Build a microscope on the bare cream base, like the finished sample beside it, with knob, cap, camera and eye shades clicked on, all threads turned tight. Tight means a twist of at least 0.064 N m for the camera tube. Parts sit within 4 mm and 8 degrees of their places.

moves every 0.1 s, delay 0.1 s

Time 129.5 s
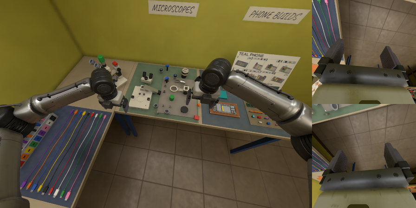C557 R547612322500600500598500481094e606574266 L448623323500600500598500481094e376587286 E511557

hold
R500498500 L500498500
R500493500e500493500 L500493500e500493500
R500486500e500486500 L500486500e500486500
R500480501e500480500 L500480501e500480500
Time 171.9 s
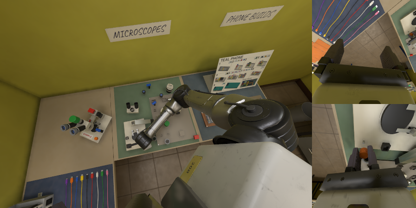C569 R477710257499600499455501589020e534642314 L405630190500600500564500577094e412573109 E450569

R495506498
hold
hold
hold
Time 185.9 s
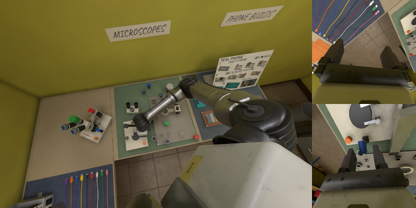C569 R476696278497598483488517598043e545632328 L405630190500600500564500577094e412573109 E450569

R504498564503503499500
R504501566503503499500e516478520
R504502566503504499500e514479517
R504502566504504499500e512482514
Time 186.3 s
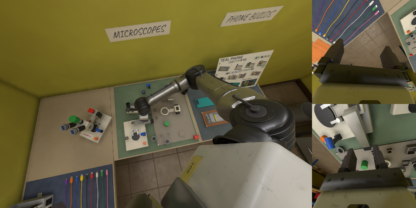C569 R477696306498599487493513599043e552623337 L405630190500600500564500577094e412573109 E450569

R505502566504504499500e510485511
R505502565504505499500e507487509
R504502565504505499500e503488508
R504502565505504499500
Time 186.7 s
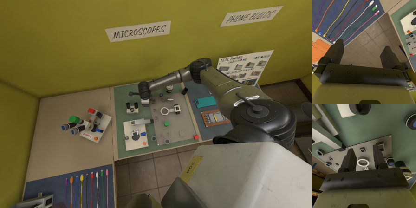C569 R479697334499600493500507600043e554617341 L405630190500600500564500577094e412573109 E450569

R504502566504504499500
R504502565504503499500
R504503559503503500500
R503504551503503500500
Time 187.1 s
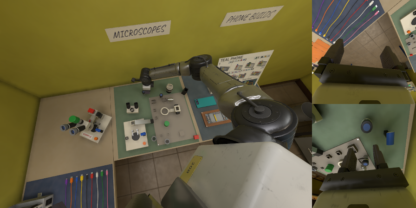C569 R481698358500600498505502600043e553615342 L405630190500600500564500577094e412573109 E450569

R503508538
R501510525
R500507512501500500500
hold
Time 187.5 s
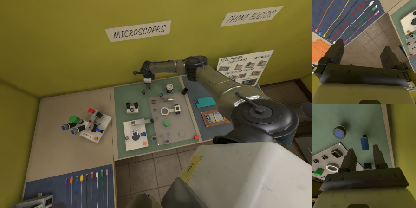C569 R482701373500600499507501600043e546616341 L405630190500600500564500577094e412573109 E450569

hold
hold
hold
hold
R500505499
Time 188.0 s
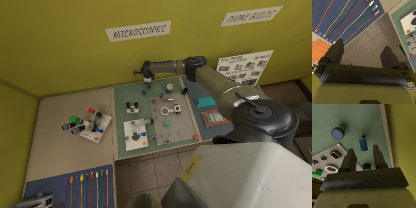C569 R482701373500600500507500600043e546616341 L405630190500600500564500577094e412573109 E450569

R500511499500499499500
R500518499
R501521499
R501519499
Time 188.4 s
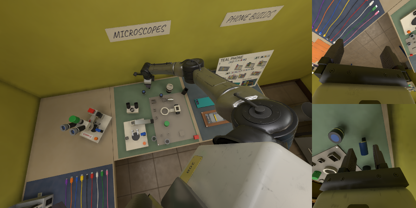C569 R482707373501600500506500600043e544618339 L405630190500600500564500577094e412573109 E450569

R500514500
R499507500
hold
hold
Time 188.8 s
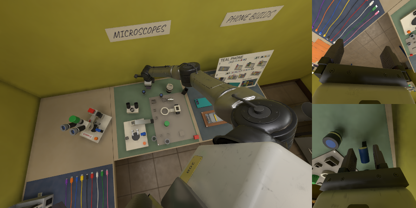C569 R482712373501600500506500600043e540621336 L405630190500600500564500577094e412573109 E450569

R500500501500500500460
R500500500500500500460
R500500500500500500460
hold
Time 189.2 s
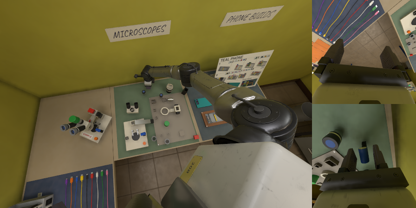C569 R482712373501600500506500600035e540621336 L405630190500600500564500577094e412573109 E450569

R500500500500500500466
hold
hold
hold
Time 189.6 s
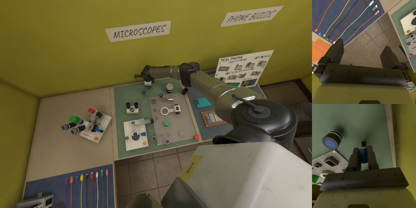C569 R482712373501600500506500600019e540621336 L405630190500600500564500577094e412573109 E450569

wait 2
R500482500500496500500
R499465497500490500500e520479518
R494460484500479500500
R487467465499469500500
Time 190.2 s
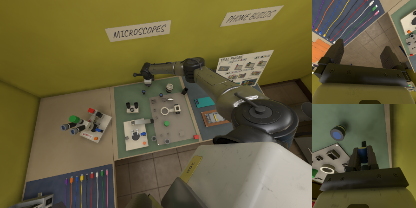C569 R481700370500600501490499600019e547615341 L405630190500600500564500577094e412573109 E450569

R482479450499462500500
R482488447500460500500
R482492450500459500500
R483494452499459500500
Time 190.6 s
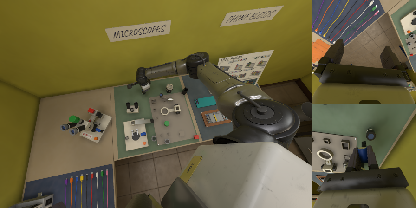C569 R474693349500600501437500578019e547613343 L405630190500600500564500577094e412573109 E450569

R483495453499459499500e484497499
R484495455500459500500e481496499
R484494457500459500500
R485495457500459500500
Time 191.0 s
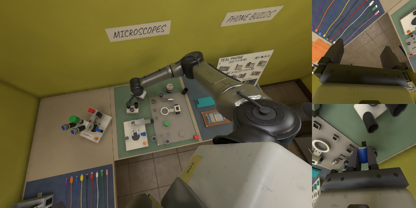C569 R467691330500600501404500528019e540612342 L405630190500600500564500577094e412573109 E450569

R485495457500459500500
R484495457499459500500
R484495457499460500500
R485495457500460500500
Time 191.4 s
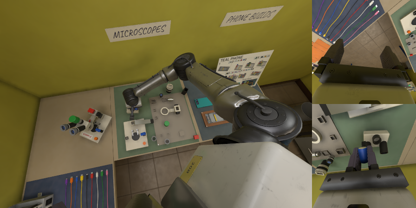C569 R460689311500600500405500468019e530612339 L405630190500600500564500577094e412573109 E450569

R485495456500459500500
R484495456500459500500
R483494454500459500500e465495485
R482494452500459500500e463494482
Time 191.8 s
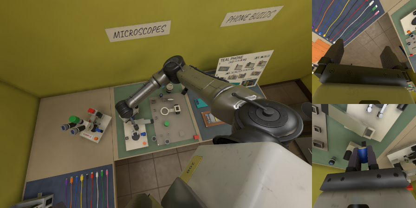C569 R453687292500600501441500420019e517611334 L405630190500600500564500577094e412573109 E450569

R482498449499459500500e461497477
R482503449499460500500
R484515455500463500500
R487527465500468500500
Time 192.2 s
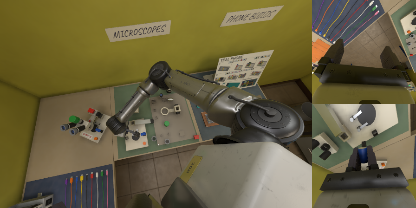C569 R446689271500600500495500400019e501611323 L405630190500600500564500577094e412573109 E450569

R494532479500477500500
R498528492500486501500
R500518500500493501500
R500509501
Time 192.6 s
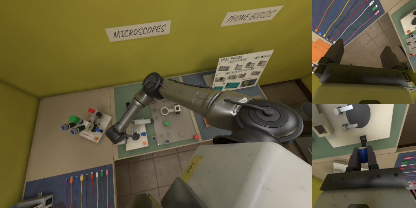C569 R444700266500600500520500402019e498616315 L405630190500600500564500577094e412573109 E450569

R500503501
hold
hold
hold
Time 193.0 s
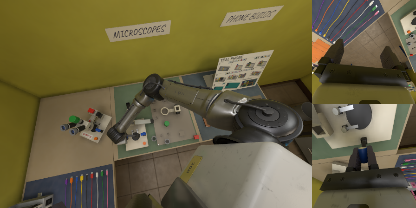C569 R444701266499600500520500402019e498616315 L405630190500600500564500577094e412573109 E450569

R499501500
R499503500500499500500
R500504499
R500504499
R500504500
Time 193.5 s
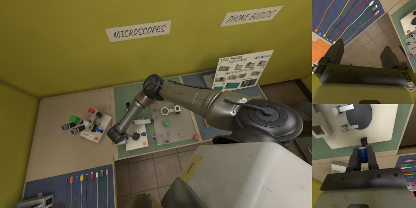C569 R444702266499600500521500402019e498617314 L405630190500600500564500577094e412573109 E450569

R500504500
hold
hold
hold
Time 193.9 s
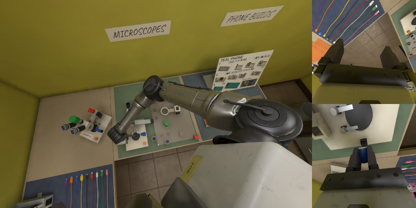C569 R444704266499600500521500402019e498618313 L405630190500600500564500577094e412573109 E450569

R500503500
R500506500
R500507500
R500506500
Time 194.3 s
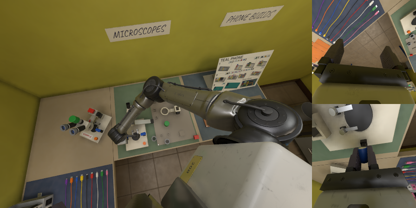C569 R444706266499600500521500402019e498619313 L405630190500600500564500577094e412573109 E450569

hold
hold
R501502500500500500535
hold
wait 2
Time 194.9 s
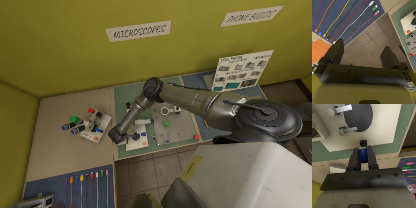C569 R444706266499600500521500402020e498619312 L405630190500600500564500577094e412573109 E450569

hold
hold
hold
hold
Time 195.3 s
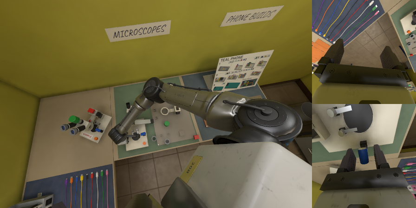C569 R444706266499600500521500402054e498619312 L405630190500600500564500577094e412573109 E450569

hold
hold
R499484500500502501500
R500470501500507501500
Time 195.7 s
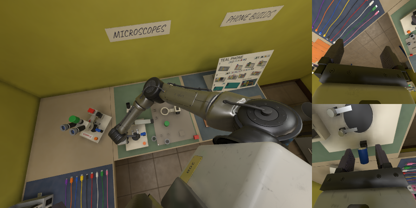C569 R444704266499600500520500402054e498618313 L405630190500600500564500577094e412573110 E450569

R500471505500521504500
R503483509500535506500
R506492512501542507500
R506497514502544508500
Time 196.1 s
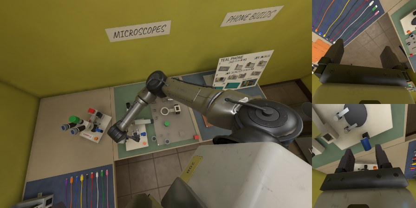C569 R445695269492600503476501403054e504617320 L405630190500600500564500577094e412573109 E450569

R505499514503544508500
R505499514504544507500
R506499514506544505500
R506500514507544504500
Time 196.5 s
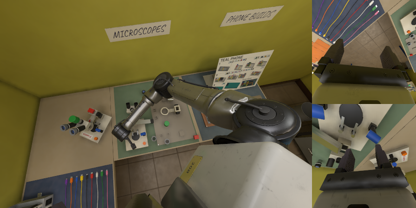C569 R448695275488598516422501437054e510624320 L405630190500600500564500577094e412573109 E450569

R507500514507543504500
R507500514508543503500
R508500514508544501500
R508500512508544500500
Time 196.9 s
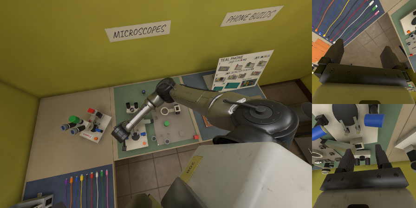C569 R451695281500595532400501497054e513630316 L405630190500600500564500577094e412573109 E450569

R509500512509543499500
R509500512508543498500e497508486
R510500512507544496500
R510499511507544495500
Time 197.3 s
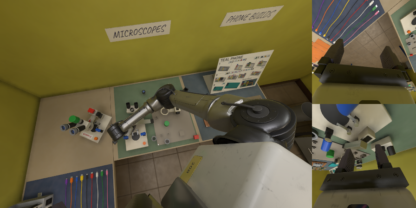C569 R455695287525590534418501558054e512634310 L405630190500600500564500577094e412573109 E450569

R511501511506543494500e498505491
R512502511505542494500e494496501
R512504512504538494500e493489509
R511505511502531494500e495488511
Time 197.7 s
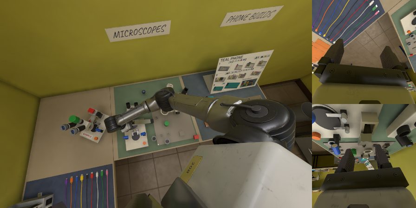C569 R459695291548585520461500592054e511635308 L405630190500600500564500577094e412573110 E450569

R507504506501518497500e498493508
hold
hold
hold
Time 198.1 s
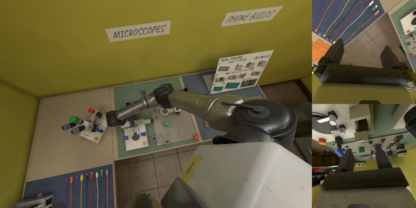C569 R461697293554583510482500598054e510631311 L405630190500600500564500577094e412573109 E450569

R503503501
R507508501
R512516502
R514521502
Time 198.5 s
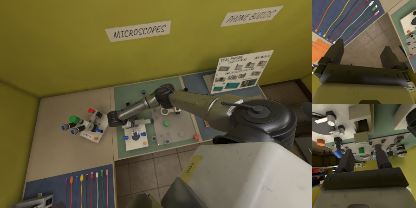C569 R464700293554583510482500598054e512633311 L405630190500600500564500577094e412573109 E450569

R516524503
R515523503
R512519502
R509514501
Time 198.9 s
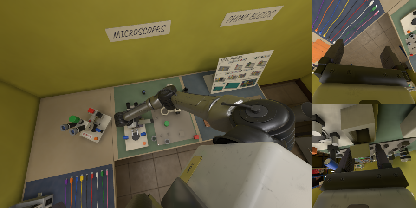C569 R470709294554583510482500598054e516636310 L405630190500600500564500577094e412573109 E450569

R505507501
hold
hold
hold
R500500500500500500460
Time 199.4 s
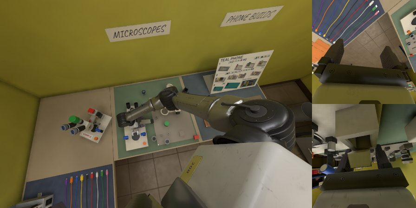C569 R471711294554583510482500598054e517637310 L405630190500600500564500577094e412573109 E450569

R500500500500500500460
R500500500500500500460
hold
R500500500500500500460
R500500500500500500460
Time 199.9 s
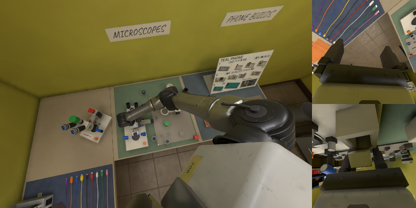C569 R471711294554583510482500598033e517637310 L405630190500600500564500577094e412573109 E450569

R500500500500500500467
hold
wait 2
R499486501499496503500
R498472501498490507500
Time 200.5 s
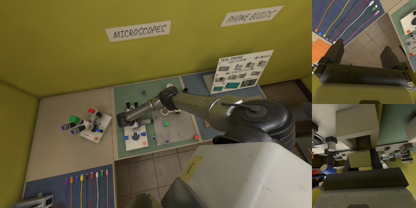C569 R471711294554584511481500598030e518636312 L405630190500600500564500577094e412573109 E450569

R497467503495481513500
R495470502493474517500
R495474500490470519500e523482531
R495477499487469519500e524481529
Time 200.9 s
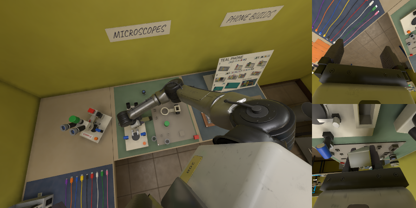C569 R470698295530594516452500588030e527630324 L405630190500600500564500577094e412573109 E450569

R495478499485469517500e525482526
R495479498484469515500e524484523
R494479497482469513500e521484520
R492479497480469512500e517484517
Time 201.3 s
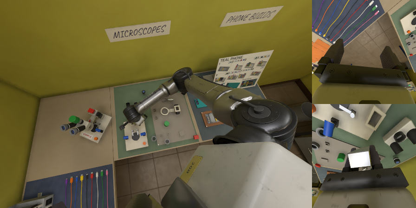C569 R468689294501600501417501556030e537623334 L405630190500600500564500577094e412573109 E450569

R488480498478469509500
R485484499478469506500
R479491499477469504500
R477499499477470502500
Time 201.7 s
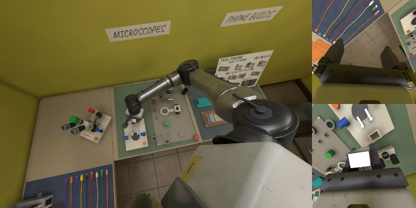C569 R463682293497595468401501513030e536619337 L405630190500600500564500577094e412573109 E450569

R479506500481475500500
R484510501486481500500
R492508500492489500500
hold
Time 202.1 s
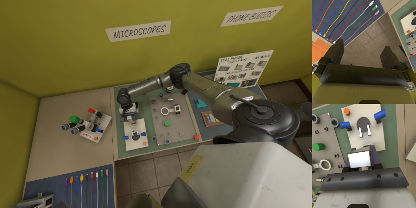C569 R455685293511584446402500480030e526621332 L405630190500600500564500577094e412573109 E450569

hold
hold
R499501502
R499504502500499499500
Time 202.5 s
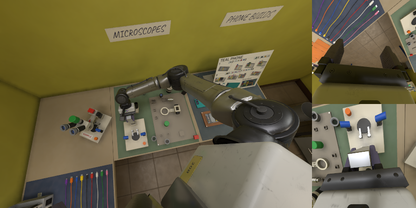C569 R455686293512583446402500479030e526621331 L405630190500600500564500577094e412573109 E450569

R500505501
R500504500
R500503501
R500503501
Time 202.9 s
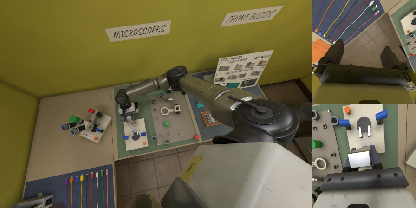C569 R455688293513583446402501478030e525622330 L405630190500600500564500577094e412573109 E450569

hold
hold
hold
R500501501501499501500
R500501501501497501500
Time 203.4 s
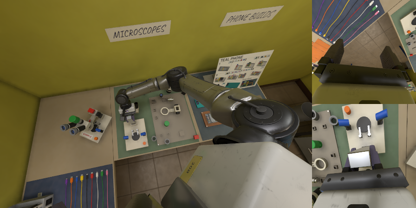C569 R455688293513583445402501478030e525622330 L405630190500600500564500577094e412573109 E450569

hold
R499502500501499500500
R500502500501502500500
R501502500501505501500
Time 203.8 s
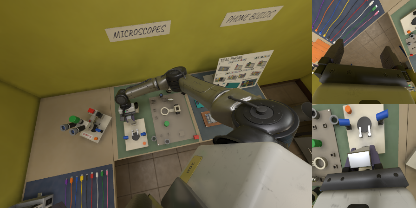C569 R455688293514583446403501476030e524622330 L405630190500600500564500577094e412573109 E450569

R501502501
hold
R499500501500499499500
R499500501500497499500
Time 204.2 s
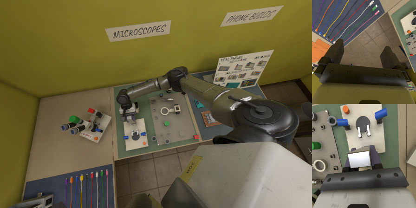C569 R455689293511583445402500480030e526623330 L405630190500600500564500577094e412573109 E450569

hold
R500499501
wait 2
R500504501
R500509501
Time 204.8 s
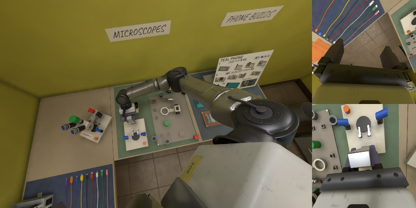C569 R455689293512583445402500478030e525623330 L405630190500600500564500577094e412573109 E450569

R500512501
R500511501
R500508501501499500500
R500506501
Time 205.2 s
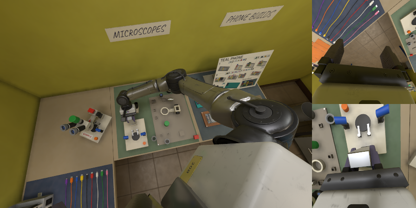C569 R455694293512583445402500479030e524625328 L405630190500600500564500577094e412573110 E450569

R500503501
hold
hold
R500502501501499500535
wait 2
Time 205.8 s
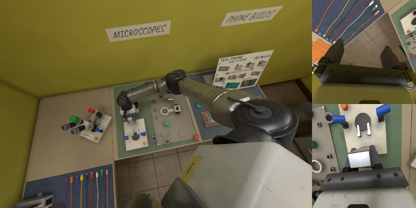C569 R455695293512583446402501478030e524625328 L405630190500600500564500577094e412573109 E450569

hold
hold
hold
hold
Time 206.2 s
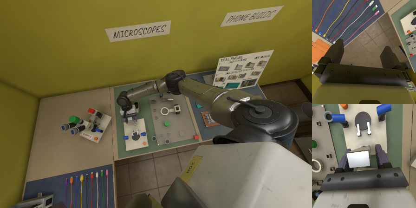C569 R455695293513583446402501478063e524625327 L405630190500600500564500577094e412573109 E450569

hold
hold
hold
R498485510
R497470521500501500500
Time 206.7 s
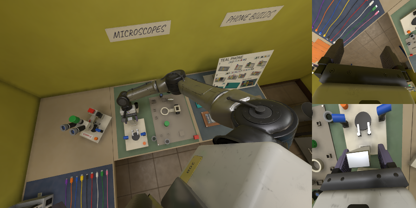C569 R455695293513583446403501478065e524624328 L405630190500600500564500577094e412573109 E450569

R503464533502506500500e515478523
R516470537505512499500e529478527
R534486539509519498500e547483527
R548502538511525497500e560487523
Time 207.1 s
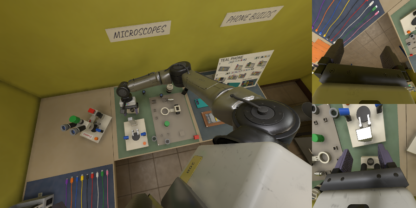C569 R459681307507586450401502490065e536616339 L405630190500600500564500577094e412573109 E450569

R555510538512530495500
R556511538513533493500
R556511538513535490500
R557511538512536488500
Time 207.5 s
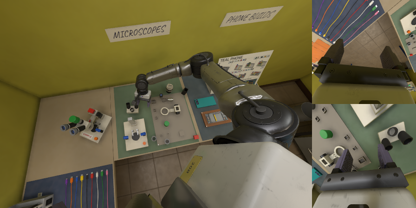C569 R482685324496594467407508535065e562610345 L405631190500600500564500577094e412573109 E450569

R557511538511538486500
R557510538510539485500
R558510537507539484500
R559510536505538483500e525486500
